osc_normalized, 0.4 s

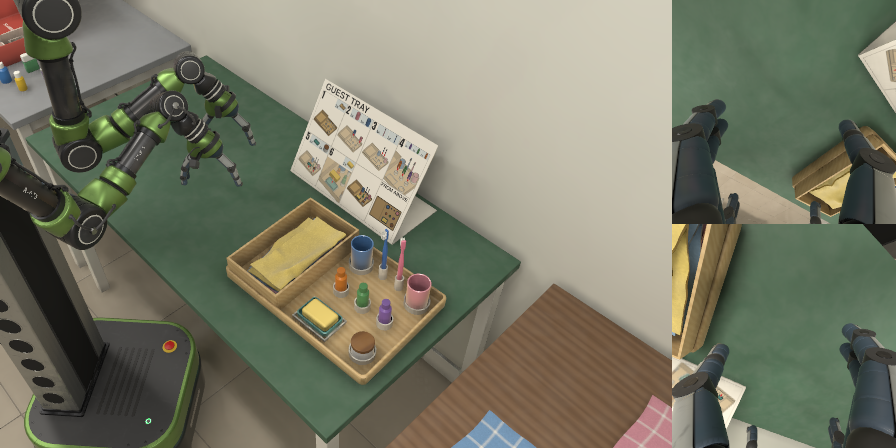R 374 204 178, 1 0 -100, -100 6 -1, 125, tips 0 -72 146, 12 70 147, -12 71 147. L 384 373 178, 1 0 -100, 100 -6 1, 126, tips 0 72 146, 12 -71 147, -12 -71 147. Base. Camera 776 -1022 1312, -4 69 -72, 100 6 0

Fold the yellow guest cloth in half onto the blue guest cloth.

[-0.098, 0.111, 0.014, 0.011, 0.009, 0.075, -1.00, 0.000, -0.015, 0.000, 0.000, 0.011, 0.000, 0.000, 0.010, 0.000, -0.161, 0.113, 0.016, 0.006, 0.013, 0.077, -1.00, 0.000, 0.008, 0.000, 0.000, -0.008, 0.000, 0.000, -0.016, -0.001, 0.000, 0.000, 0.000]
